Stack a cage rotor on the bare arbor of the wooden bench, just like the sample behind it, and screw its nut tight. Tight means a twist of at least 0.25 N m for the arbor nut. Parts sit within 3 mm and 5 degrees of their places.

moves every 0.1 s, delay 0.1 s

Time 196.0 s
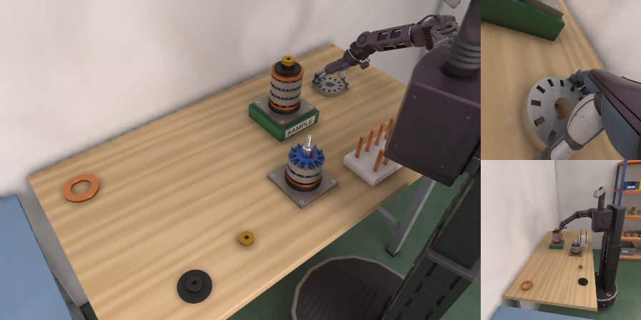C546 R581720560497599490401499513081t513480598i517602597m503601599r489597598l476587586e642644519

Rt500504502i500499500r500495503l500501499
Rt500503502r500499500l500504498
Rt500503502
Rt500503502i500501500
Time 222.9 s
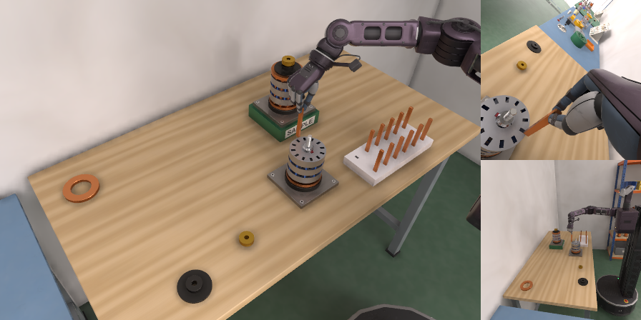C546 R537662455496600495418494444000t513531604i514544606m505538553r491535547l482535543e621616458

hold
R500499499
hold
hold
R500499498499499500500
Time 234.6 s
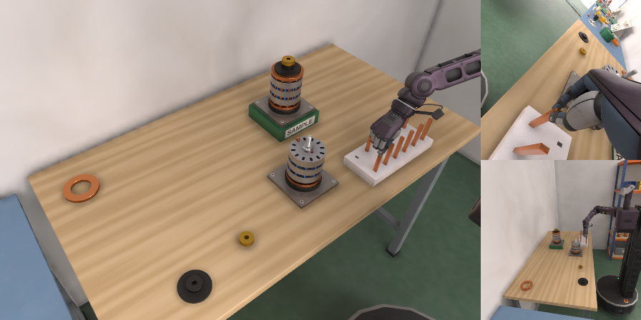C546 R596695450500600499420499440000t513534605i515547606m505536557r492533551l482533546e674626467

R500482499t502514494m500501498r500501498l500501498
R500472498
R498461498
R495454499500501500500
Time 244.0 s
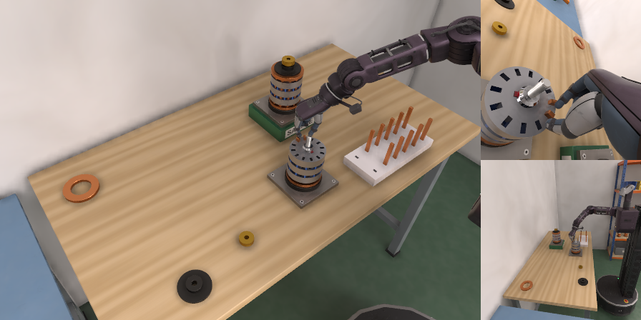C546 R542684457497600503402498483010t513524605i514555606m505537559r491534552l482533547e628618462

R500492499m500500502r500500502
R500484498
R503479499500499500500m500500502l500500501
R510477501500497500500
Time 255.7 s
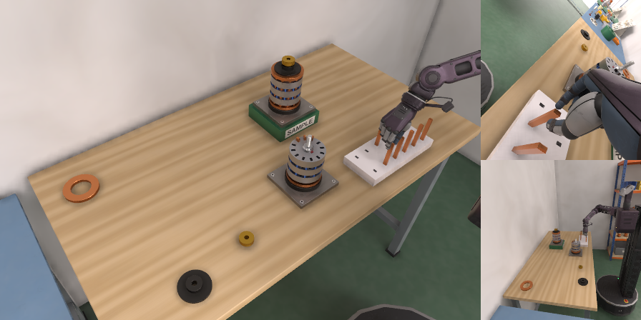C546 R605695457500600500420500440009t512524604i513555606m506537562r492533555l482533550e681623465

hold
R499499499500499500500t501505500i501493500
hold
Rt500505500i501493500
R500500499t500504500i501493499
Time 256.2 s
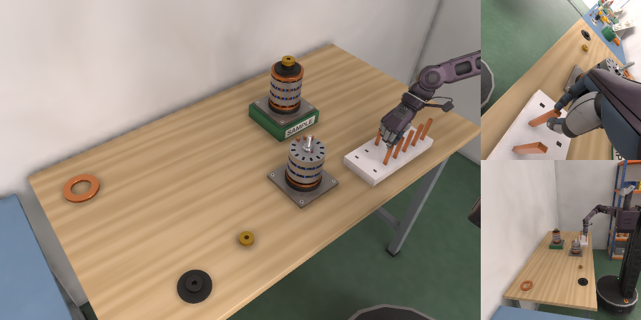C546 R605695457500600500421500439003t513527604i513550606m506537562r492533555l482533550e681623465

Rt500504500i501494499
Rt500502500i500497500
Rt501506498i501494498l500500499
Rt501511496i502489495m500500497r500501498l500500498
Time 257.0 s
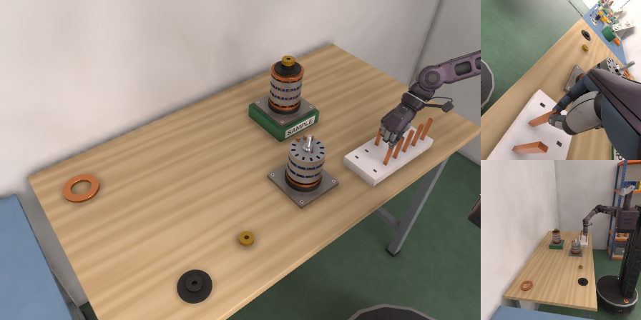C546 R605695457500600500421500439000t513531604i514544605m506537559r492533553l483533548e681624465

Rm500500497r500500498l500500498
hold
R499496499m500500498r500500498l500500498e501495500
R499490499e501492500
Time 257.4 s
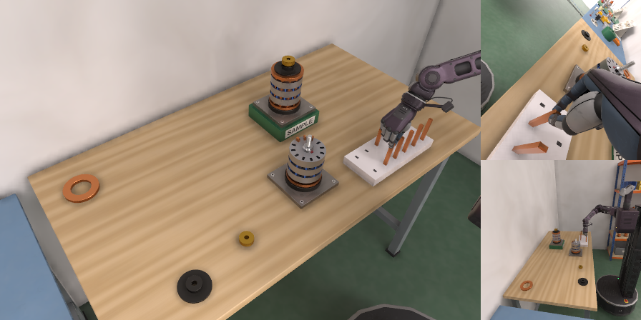C546 R605695457500600500421500439000t513531604i514544605m506537556r492533550l482533546e681624465

R499479498m500500498r500501498l500501498
R500469498
R497462499500503500500
R493462499500506500500
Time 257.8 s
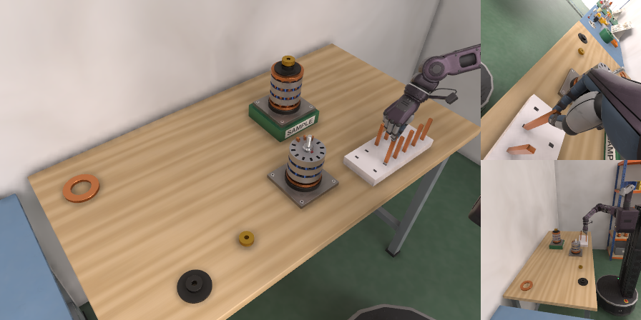C546 R605686457500600500420500439000t513531604i514544605m506537554r492534548l482534543e683620465

R485470498500513500500i502486495m500501499r499501499l500501499
R477483497500519501500e490485502
R470491496499525501500e484481503
R468494497499528501500e478478503
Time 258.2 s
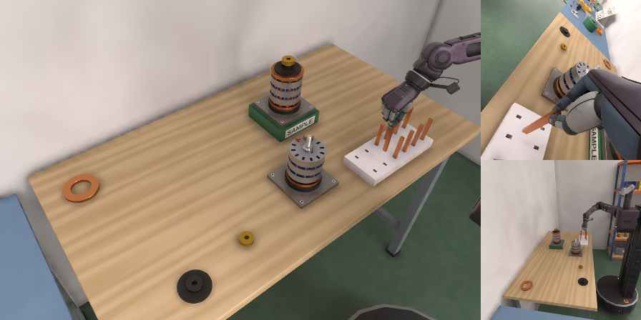C546 R599676456500600500410500456000t513531604i514544606m506538553r491535547l482535543e682614464

R467489496500529501500e477482503
R466481496500529501500e477486503
R466476495500529502500
R466475496500530502500
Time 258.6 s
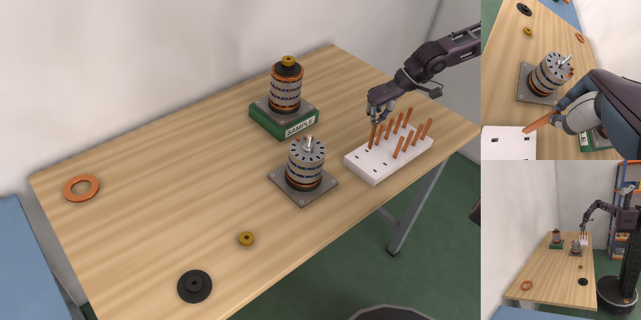C546 R586671455499600500400499493000t512531604i514544606m506538553r491535547l482535543e673607466

R466473496500530502500
R466472497500530502500
R466474496500530502500
R466477496501530501500
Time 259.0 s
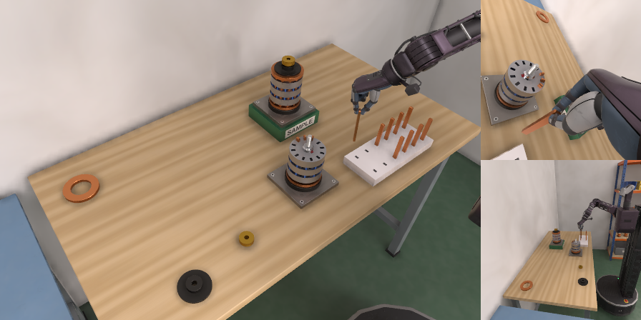C546 R573661454497600501405497532000t512531604i514544606m506538553r491535547l482535543e661602466

R466482496501529501500e453484491
R467489496501528501500e451484487
R468496496501528502500e451486484
R471501496501526501500e452490481
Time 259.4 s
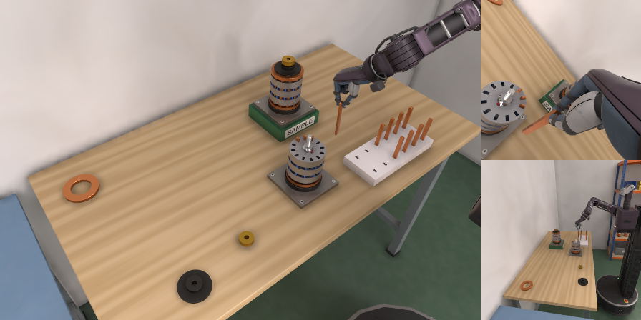C546 R560655453496600503425495566000t512531604i514544606m506538553r491535547l482535543e643596462

R477505497501520501500e462495484
R486510497501512500500e475501490
R494513498500506500500e486506496
R499513499500502500500e494507500
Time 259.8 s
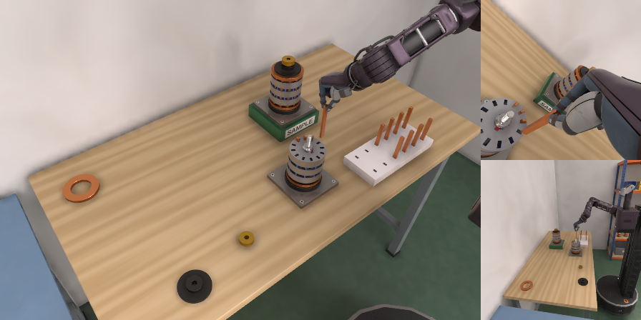C546 R552658452496600505443494582000t512531604i514544606m506538553r491535547l482535543e628593456

R500508499
hold
R500501498
hold
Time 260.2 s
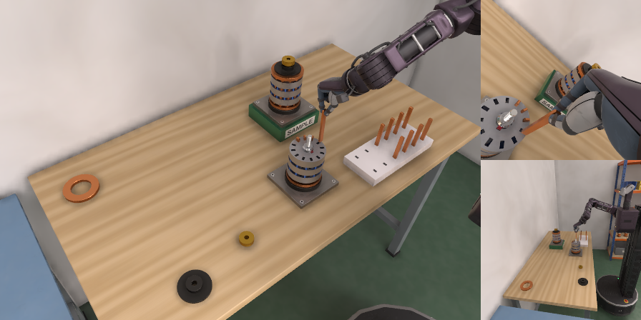C546 R552661452496600504443494582000t512531604i514544606m506538553r491535547l482535543e626595456

hold
hold
R498499500
R497500500
R497501500
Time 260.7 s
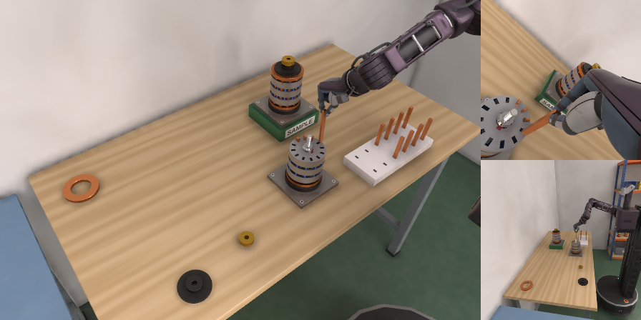C546 R551661453496600504443494582000t512531604i514544606m506538553r491535547l482535543e626596456

R498502500
R499502500
R499503499t503514495r500501500
R500503498
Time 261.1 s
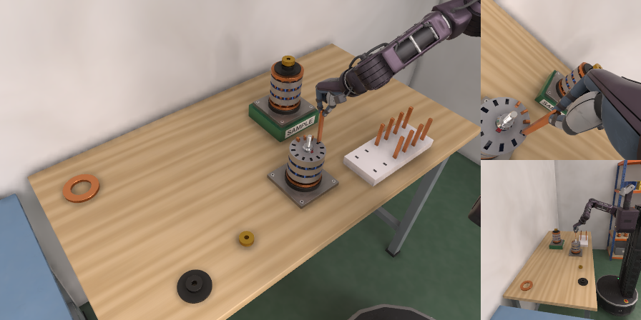C546 R551662453496600504443494582000t512531604i514544606m506538553r491535547l482535543e625596456

R500502498
R500502499
R500502499
R501503498501501501500
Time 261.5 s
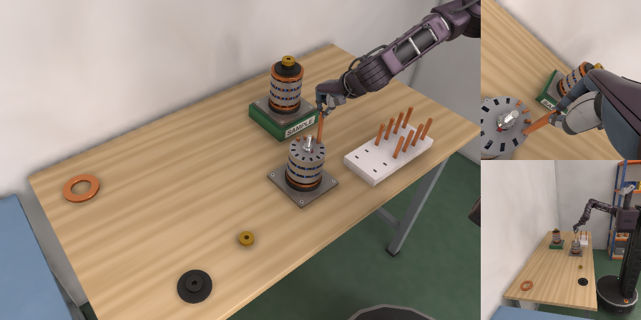C546 R551663453496600504443494582000t513531604i514544606m506538553r491536547l482535543e625597456

R501503497501502501500
R501502497501502501500
hold
hold
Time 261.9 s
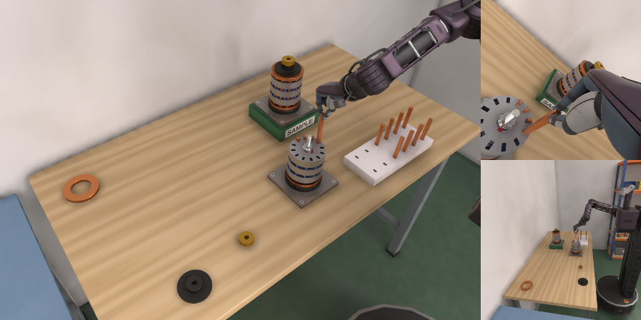C546 R551665453495600505445493583000t513531604i514544606m506538553r491536547l482535543e625598456

R500500499
R501504498501501501500
R501509497502502502500
R502515496502502502500
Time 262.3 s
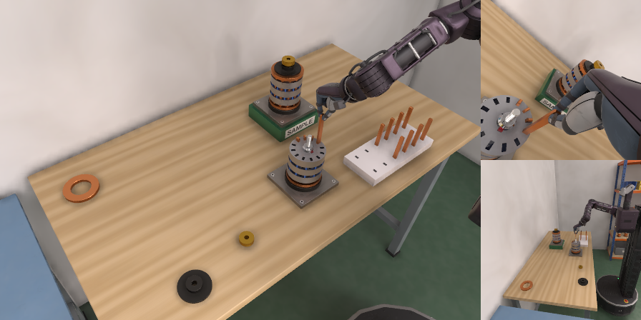C546 R551666453494600506446492584000t513531604i514544606m506538553r491536547l482535543e625598456

R501520497502502501500
R501526498e493513500
R500529499
R500528498
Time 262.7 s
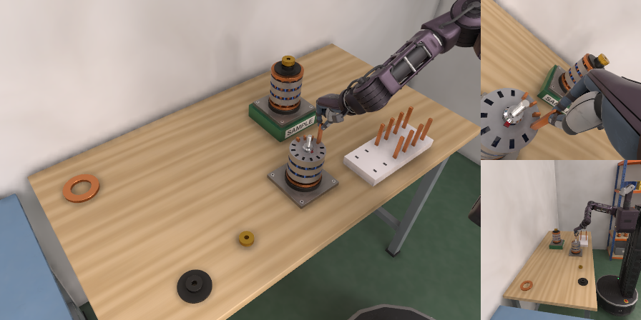C546 R552675452493599508448490585000t513531604i514544606m506538553r491536547l482535543e622603457

R500524498
R500518499
R500512499
R500506499
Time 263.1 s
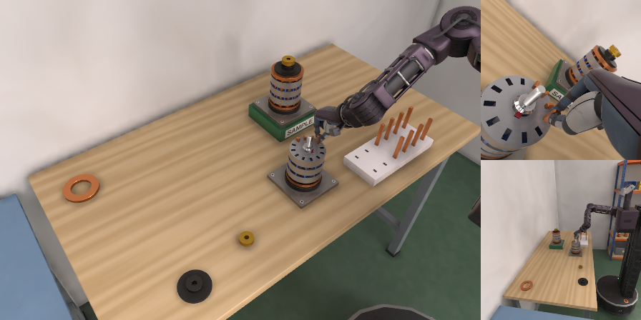C546 R551683452493599508448489585000t513531604i514544606m506538553r491536547l482535543e620610457

hold
hold
hold
Rt501507498i501492497
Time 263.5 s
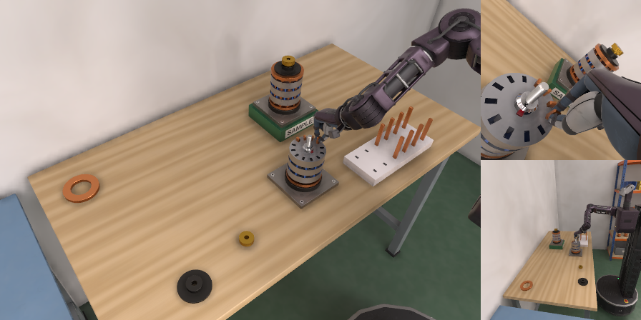C546 R551685452493599508448489585000t513531604i514544606m506538553r491536547l482535543e620611457

R500498499t499500500i500499500
R500496499t500498500i500502500
R500493498t501496500i500504500
R500486498t501492500i499511499m500499502r500500501l500500501
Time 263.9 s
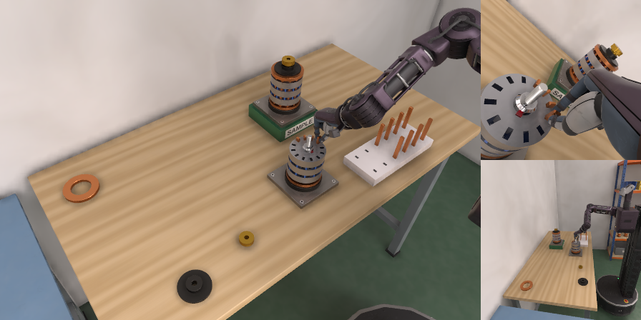C546 R551684452493599508448489585000t512529604i514545606m506538553r491536547l482535543e620611457

R502480499500499500500t500492500i498513499m500499505r500499504l500498504e504484499
R507477502500494500500t500497500i499508498r500499503l500499503
R514480505500487499500t500501500i500502499m500498504r500499505l501499505
R524491510499479499500i500499500m500499504r500500503
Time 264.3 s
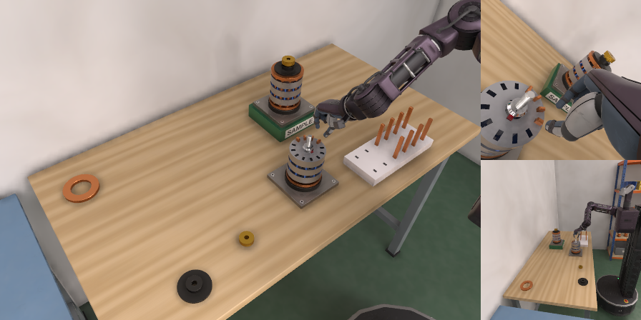C546 R553677453493599508444489582012t513522604i513556605m506537557r491535550l482534546e623605457

R532501514499472498500l501499503
R537508517499468498500r500500502
R538508517499466498500m499500502l500500501e562506514
R537509516499466498500m499501501l500500501e560512510
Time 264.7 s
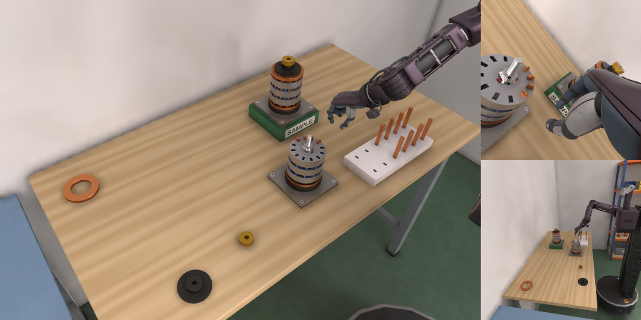C546 R565677459493600504417492555009t513524604i513555605m506536561r492535554l482533549e641603464

R536510515499467498500m500501501r500499501e552510505
R530508513500472498500e537504501
R524506511500476498500m500500501e522494498
R521505509500479498500e513490497
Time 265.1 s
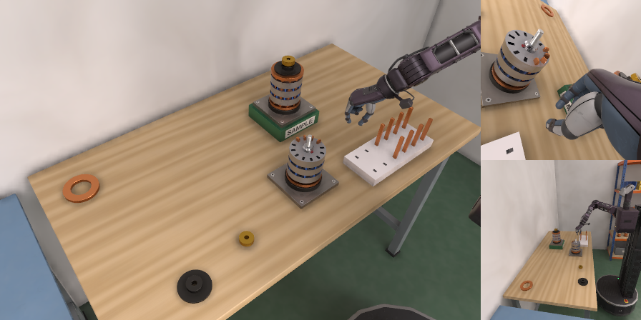C546 R579680465495600501402494517009t513524604i513555605m506537562r492534555l482533550e661607467

R521505510501480499500e515502499
R521505510501480499500e525521501
R523506510501478499500e530534501
R527507511500475498500
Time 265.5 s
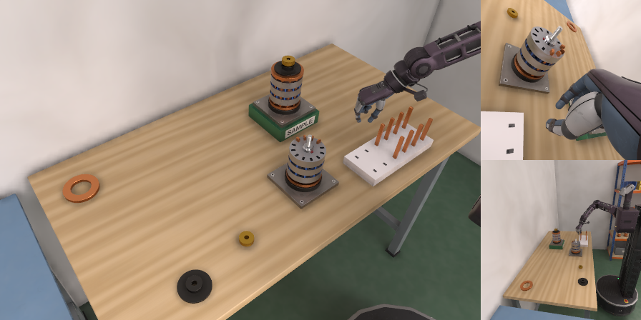C546 R587683469496600500401496491009t513524604i513555605m505536562r492534555l482533550e668608467

R531508513501471498500
R533510513501469498500
R530511512501470499500
R523515509501477499500
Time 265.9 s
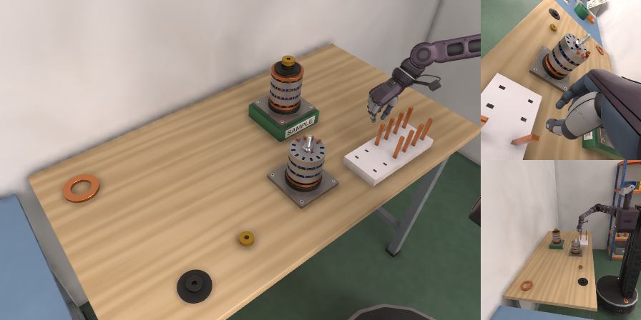C546 R599686475498600500411498455009t513524604i513555605m505536562r492534555l482533550e677620466

R513519505501487499500
R505520501500495499500
R500517499500498499500
R499511499
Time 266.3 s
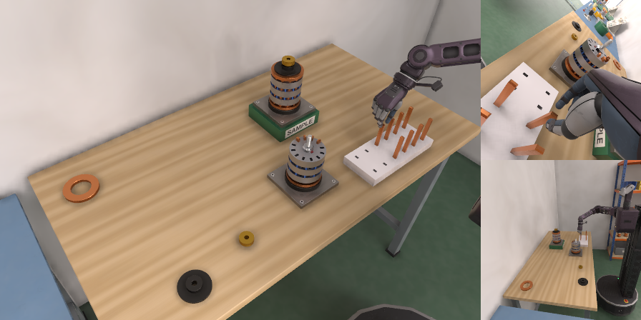C546 R604693477499600500420499440009t513524604i513555605m505536562r492534555l482533550e677625466

R500505499
hold
hold
hold
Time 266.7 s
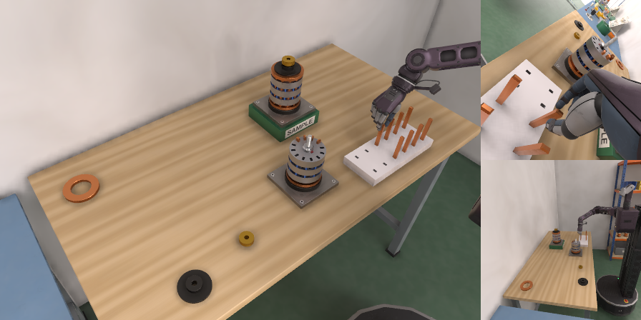C546 R604695477499600500420500440009t513524604i513555605m505536562r492534555l482533550e676627466

Rt499505500i500496500
hold
Rt500505500i501496500
Rt500505500i500495500
Rt500504500i500496500
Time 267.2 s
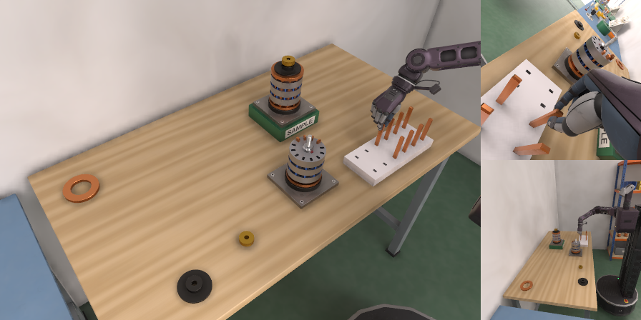C546 R604695477499600500420500440003t512529604i513551605m505536562r492534555l482533550e676627466

Rt500505500i500495500
Rt500505500i501495500
Rt501503499i501496499
Rt501508496i502491496m500500498r500500499l500500499
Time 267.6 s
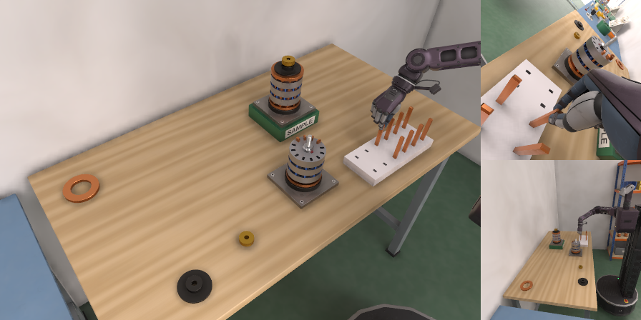C546 R604695477499600500420500440000t512532605i513548606m505536562r492534555l482533550e676627466

Rt501514494i502487494m500500497r500500497l501500498
Rt501514494
Rt502514495m500500497l501500498
Ri502488495r500500498l500500498
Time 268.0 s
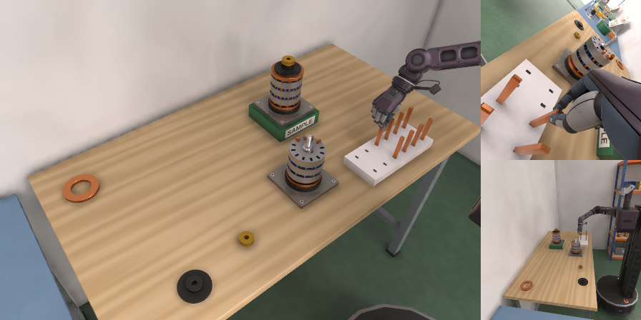C546 R604695477499600500420500440000t512533604i514546605m505536560r492534553l483533548e676627466

Rm500500497r500500498l500500498
Rr500500498l500500498
hold
R499496499m500500497r500500498l500501498
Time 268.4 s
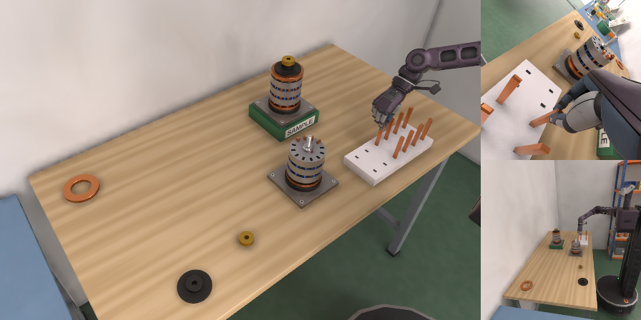C546 R604695477499600500420500440000t512533604i514546605m505537557r492534551l482533546e676627466

R499490499e501491500
R500480499
R500469498m500501498r500501499l500501499
R500457498
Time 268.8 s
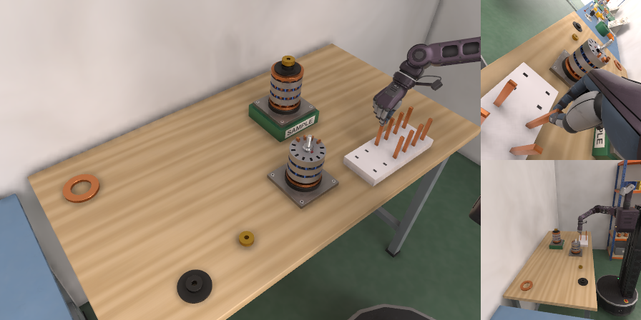C546 R604691477499600500420500440000t512533604i514546605m505537554r492534549l482534544e676624466

R499448499
R499442499e507475497
R500440499r500501499l500501499
R500439499
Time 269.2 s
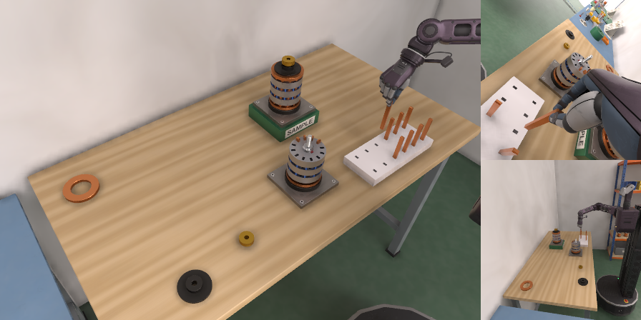C546 R604670477499600500420500440000t512533604i514546605m505538553r492534548l482535544e679617466

R499440498
R496444497500502500500e500477496
R491450494500506500500
R481464489500512500500
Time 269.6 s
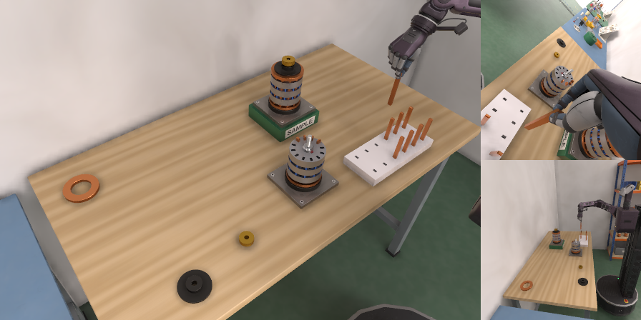C546 R603648477499600500419499441000t512533604i514546605m505538553r492535547l482535543e680608464

R470480483499519500500
R461492479499525501500
R457498476500529501500e486481498
R456500475500530501500e480474496
